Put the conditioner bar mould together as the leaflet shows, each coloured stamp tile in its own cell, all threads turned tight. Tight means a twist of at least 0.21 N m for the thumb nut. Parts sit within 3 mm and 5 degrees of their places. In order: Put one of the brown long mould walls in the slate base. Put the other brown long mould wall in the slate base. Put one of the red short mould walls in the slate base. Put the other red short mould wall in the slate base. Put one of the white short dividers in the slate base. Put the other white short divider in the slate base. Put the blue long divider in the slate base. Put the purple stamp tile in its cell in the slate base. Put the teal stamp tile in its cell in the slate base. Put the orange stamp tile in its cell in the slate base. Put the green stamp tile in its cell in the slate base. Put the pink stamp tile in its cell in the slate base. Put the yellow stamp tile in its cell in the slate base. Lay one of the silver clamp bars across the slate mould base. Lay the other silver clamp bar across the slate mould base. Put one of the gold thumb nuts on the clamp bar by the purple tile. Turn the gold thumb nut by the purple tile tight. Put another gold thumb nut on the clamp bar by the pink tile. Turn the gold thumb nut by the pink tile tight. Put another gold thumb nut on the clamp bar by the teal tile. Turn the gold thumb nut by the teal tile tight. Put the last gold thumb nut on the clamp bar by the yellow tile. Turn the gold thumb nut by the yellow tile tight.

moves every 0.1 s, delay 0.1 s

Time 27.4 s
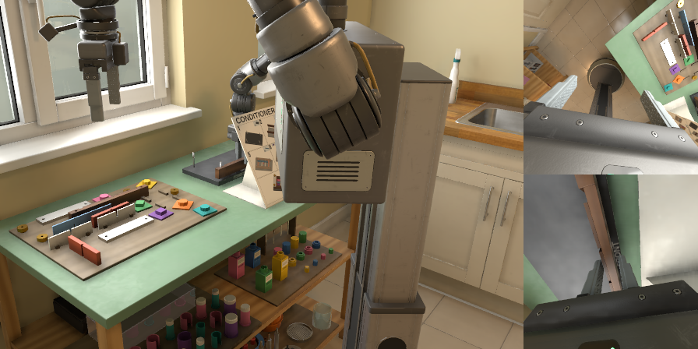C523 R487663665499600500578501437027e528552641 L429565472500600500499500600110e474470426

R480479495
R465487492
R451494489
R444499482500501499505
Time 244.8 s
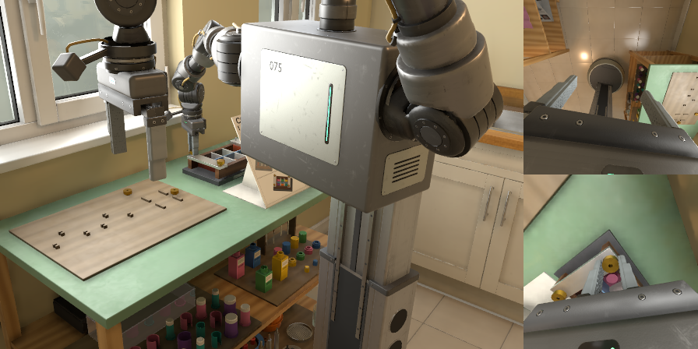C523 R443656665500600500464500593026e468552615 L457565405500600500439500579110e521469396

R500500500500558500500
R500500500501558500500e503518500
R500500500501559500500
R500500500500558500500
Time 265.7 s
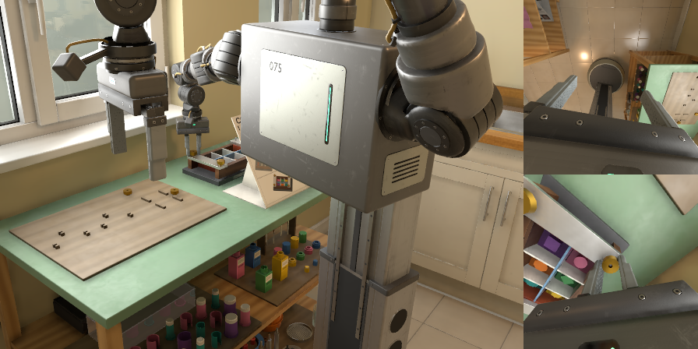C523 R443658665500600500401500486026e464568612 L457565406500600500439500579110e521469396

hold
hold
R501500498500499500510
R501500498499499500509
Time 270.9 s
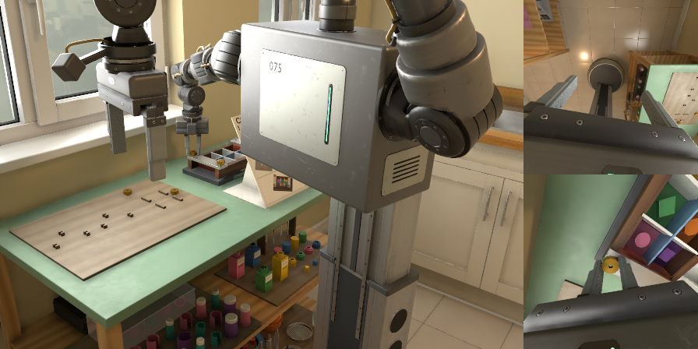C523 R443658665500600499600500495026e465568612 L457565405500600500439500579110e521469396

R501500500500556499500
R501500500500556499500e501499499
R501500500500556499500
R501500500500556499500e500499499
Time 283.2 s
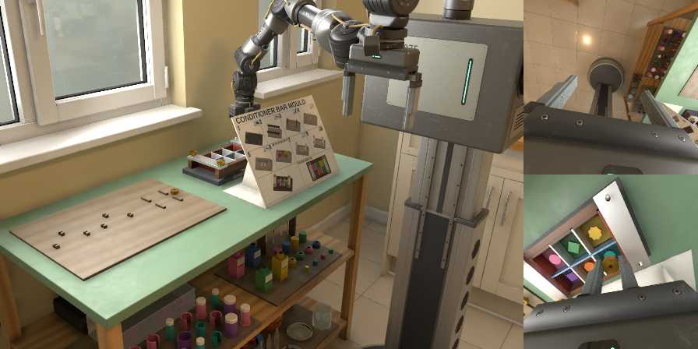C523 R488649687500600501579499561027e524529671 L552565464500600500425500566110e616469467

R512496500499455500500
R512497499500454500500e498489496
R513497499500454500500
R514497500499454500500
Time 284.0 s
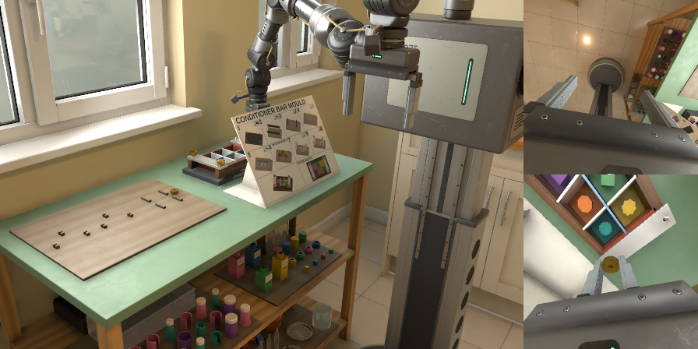C523 R500647688500600500453500588027e519520666 L552565464500600500425500566110e616469467

R511502500500461500500e494500497
R509504500500468500500e493502497
R507506500500477500500e493505498
R504507500500486500500e495507500
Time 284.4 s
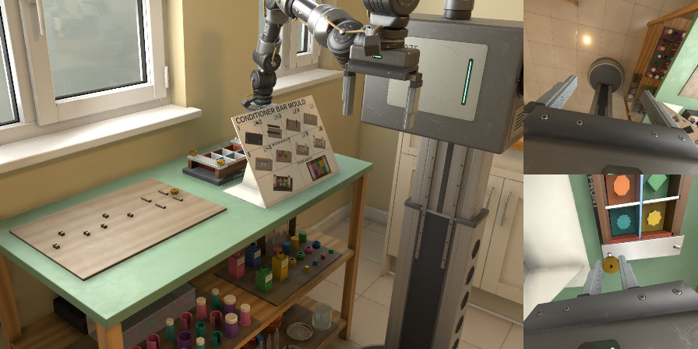C523 R504648688500600500414500552027e516520664 L552565464500600500425500566110e616469467

R502508500500493500500e497507501
hold
R500501500
hold
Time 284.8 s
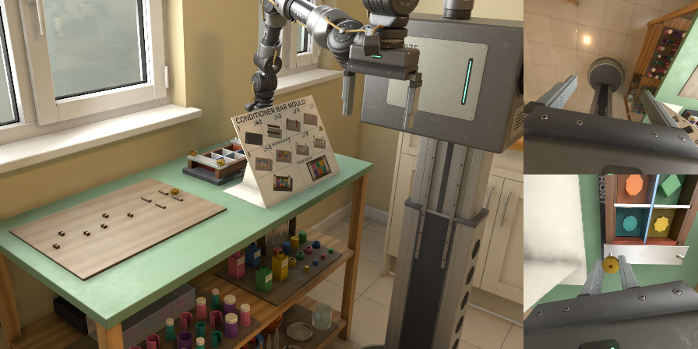C523 R505651688500600500410500543027e514522664 L552565464500600500425500566110e616469467

hold
R500505499
R500510498501500499500
R500510499
R500506500
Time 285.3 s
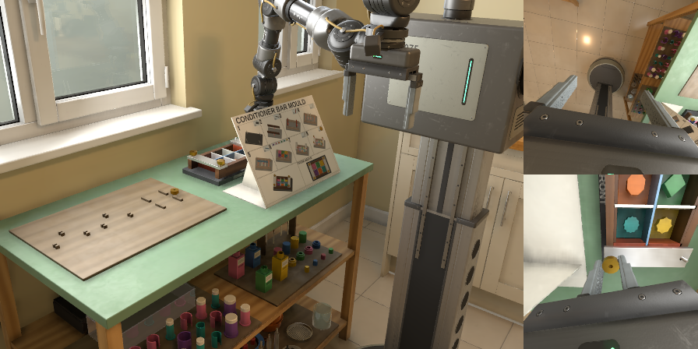C523 R505654687500600500410500543027e513525664 L552565464500600500425500566110e616469467

R500505500
R501504499
R501503499
R500502499
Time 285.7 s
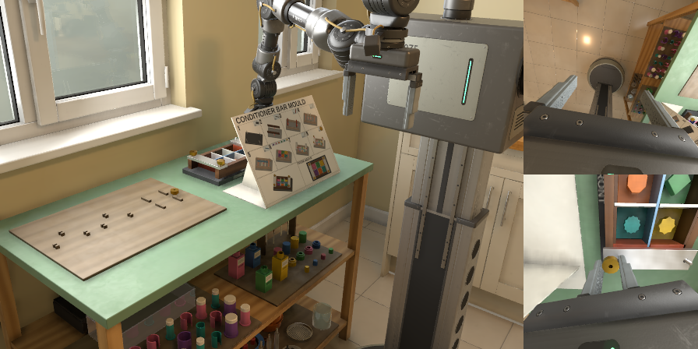C523 R505656688500600501410500543027e512527664 L552565464500600500425500566110e616469467

hold
hold
R500500499500523500500
R500500499500547500500
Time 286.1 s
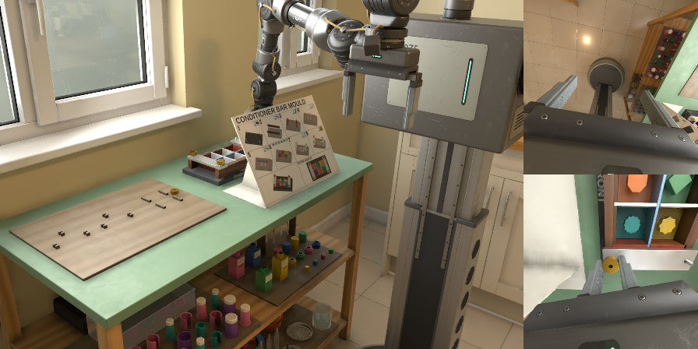C523 R505656688500600501412500547027e512527664 L552565464500600500425500566110e616469467

R500500499500555501500e522500511
R500500499500555501500
R500500499500555501500
R500500499500556501500
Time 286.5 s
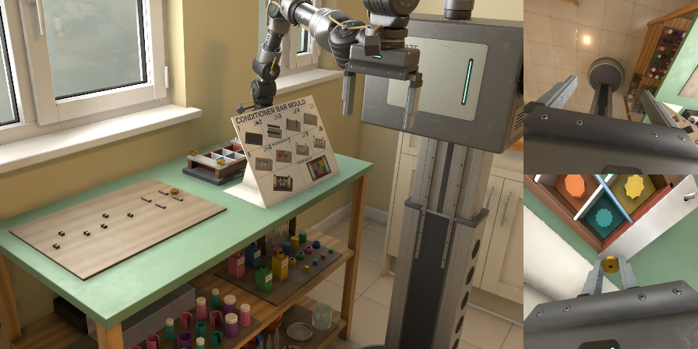C523 R505656688501600500474500597027e520528668 L552565464500600500425500566110e616469467

R500500499500557501500e523505510
R500500499500556500500
R501500499500556500500
R501500499501555501500
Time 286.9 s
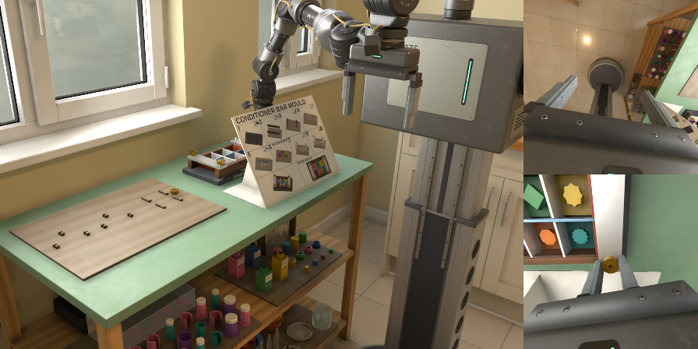C523 R505656688501600500556500583027e528530672 L552565464500600500425500566110e616469467

R501500499501555500500e522511508
R501500499500556500500
R501500499500556500500
R501500499500556500500
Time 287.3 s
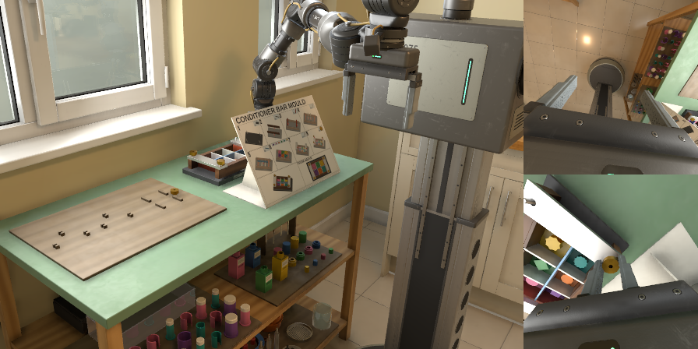C523 R505656688500600501599500514027e537534676 L552565464500600500425500566110e616469467

R501500499500555500500
R501500499500555501500
R501500499500555501500
R501500499500555500500
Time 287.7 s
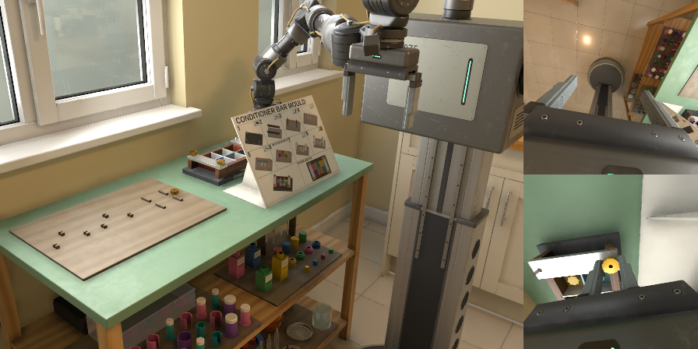C523 R505656688500600500576500435027e544539678 L552565464500600500425500566110e616469467

R501500499500555500500
R501500499500555501500
R501500499500555501500e517520502
R501500499500556500500
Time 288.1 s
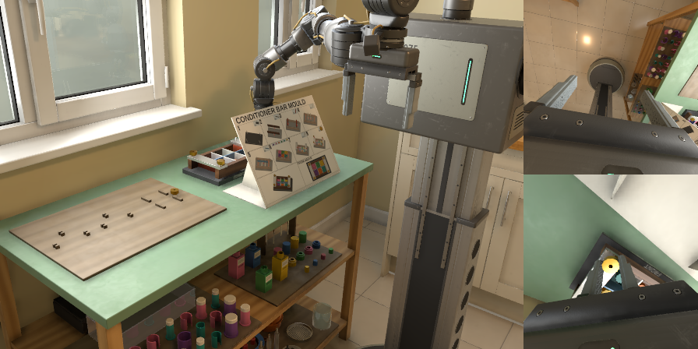C523 R505657688500600500503500400027e550546679 L552565464500600500425500566110e616469467

R501500499500556500500
R501501499501551500500
R501501499500532500500
R501500499500511500500
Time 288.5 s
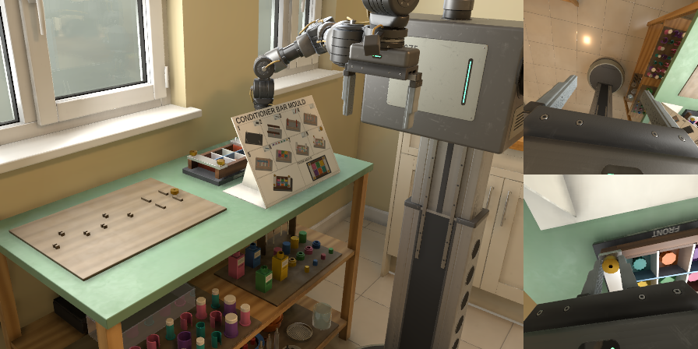C523 R505657688500600500432500426027e555553679 L552565464500600500425500566110e616469467

hold
hold
R501501499500500500510
R501501499500500500509
hold
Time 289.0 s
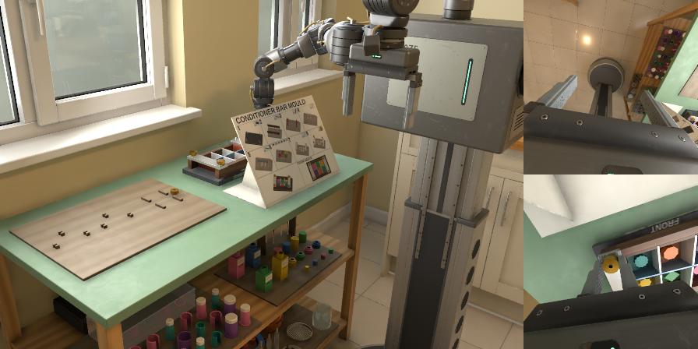C523 R505657688500600500429500430027e555554679 L552565464500600500425500566110e616469467

hold
R500499500500495500500
R500499500500475500500
R500499500500454500500
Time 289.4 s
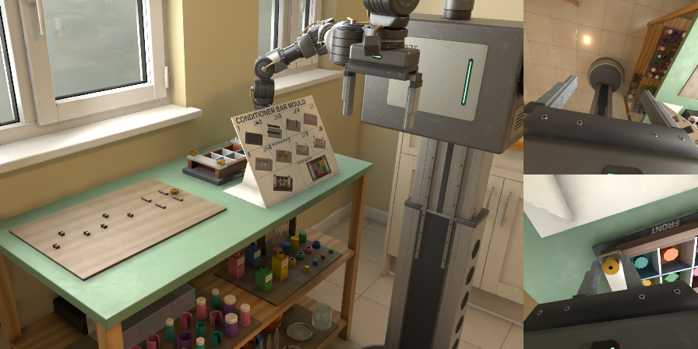C523 R505657688500600500431500428036e555554679 L552565464500600500425500566110e616469467

R500499500500444500500
R500499500500443500500
R500499500500443500500
R500500500500442500500e489484499
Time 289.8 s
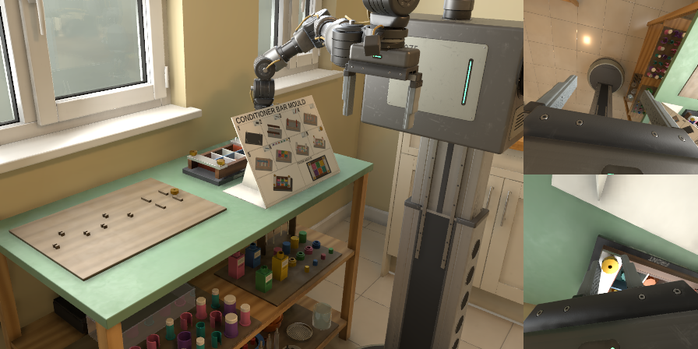C523 R505657688500600500501500400036e551547679 L552565464500600500425500566110e616469467

R500500500500443500500
R501500500500443500500
R500500499500443500500
R500499500500444500500
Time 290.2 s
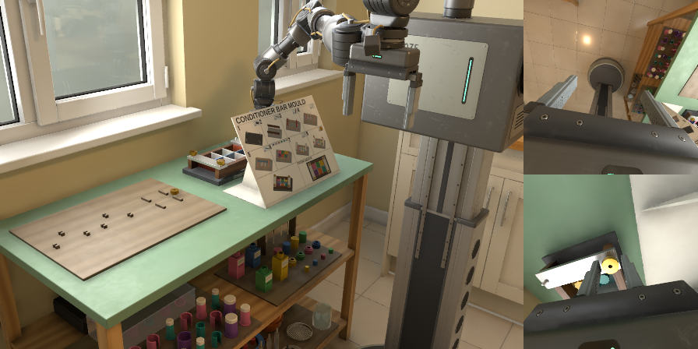C523 R505657688500600500578500437036e545540678 L552565464500600500425500566110e616469467

R500499500500443500500e483487495
R500500500500443500500
R500500500500443500500
R501499500500443500500e482489494
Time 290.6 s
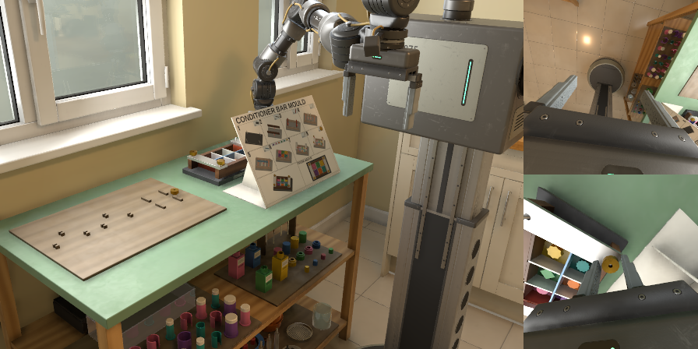C523 R505657688500600500598500519036e537534676 L552565464500600500425500566110e616469467

R500499500500443500500
R500500500500444500500
R500500499500443500500e482494493
R500500500500443500500
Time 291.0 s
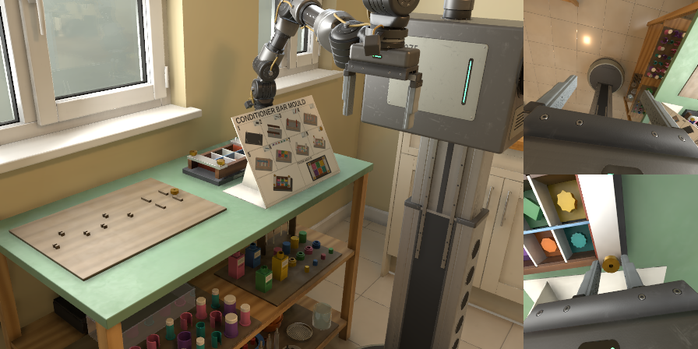C523 R505657688500600500549500587036e528530672 L552565464500600500425500566110e616469467

R500500501500443500500
R500500500500443500500
R500500499500444500500e483499492
R501500500500443500500
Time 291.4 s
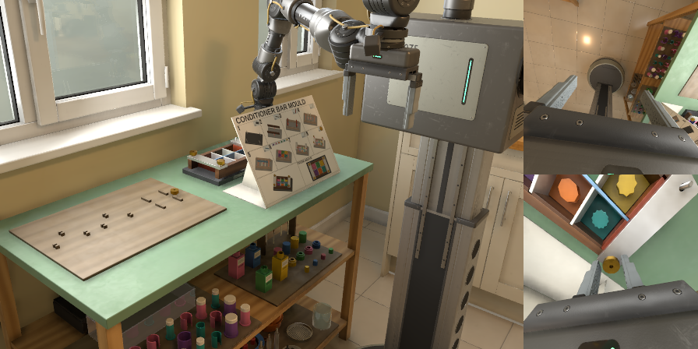C523 R505657688500600500465500594036e519528668 L552565464500600500425500566110e616469467

R501499500500443500500
R500499500500447500484
R500500500500468500500
R500500500500489500500
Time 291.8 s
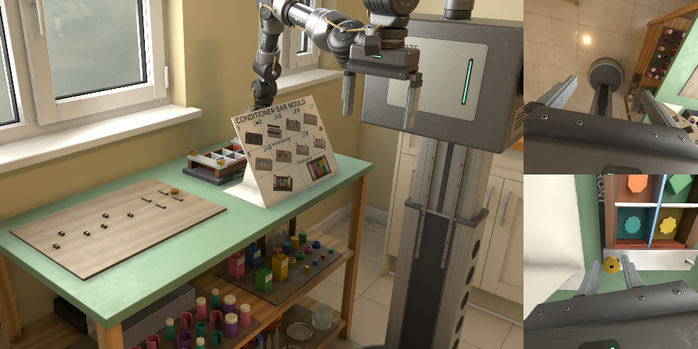C523 R505656688500600501406500535036e511528664 L552565464500600500425500566110e616469467

hold
R501500500499504500500
R501500500500524500492e511499506
R501500500500546500500
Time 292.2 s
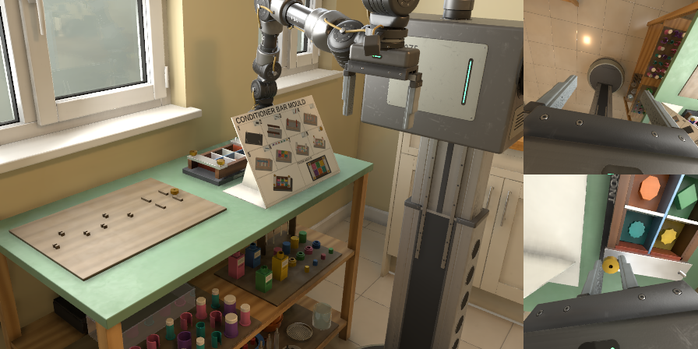C523 R505656688500600500404500528027e511528663 L552565464500600500425500566110e616469467

R501500499500555500500
R501500499500558500500
R501500499500557500500e522503511
R501500499500557500500
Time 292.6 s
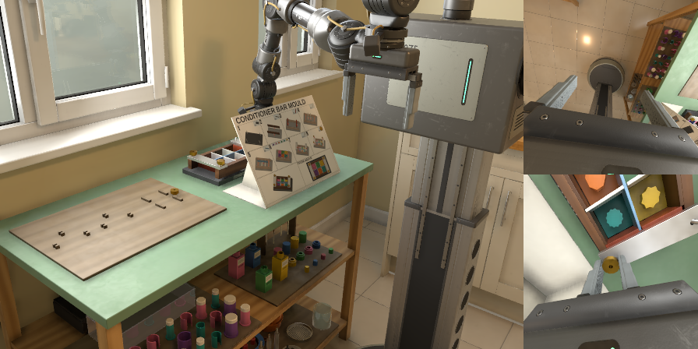C523 R505656688500600501451500587027e518527667 L552565464500600500425500566110e616469467

R501500499500557501500
R501500499500557501500
R501500499500558500500
R501500499500558500500
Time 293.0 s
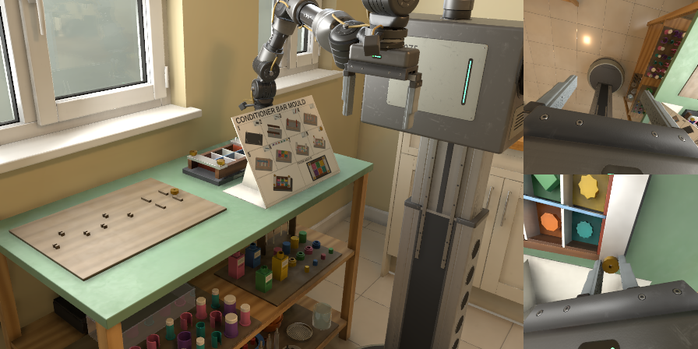C523 R504657688500600500535500594027e527529672 L552565464500600500425500566110e616469467

R501500499500557500500e521510508
R501500499500558500500
R501500498500558500500
R501500498500557500500
